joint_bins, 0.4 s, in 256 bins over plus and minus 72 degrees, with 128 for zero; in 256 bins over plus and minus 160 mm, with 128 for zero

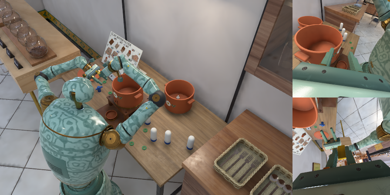R joints 141 27 -79 103 -69 72 153, 428 56 449, 0 72 -70, -100 1 0, 25. L joints 96 64 -65 113 -62 67 -69, 498 133 299, 0 -91 -42, -100 1 0, 46. Torso joints 159. Base. Camera -414 -785 1429, 59 37 -72, 52 -85 -1

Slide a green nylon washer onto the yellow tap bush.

128 127 128 127 128 128 128 34 128 128 128 128 128 128 127 106 128 102 51 128
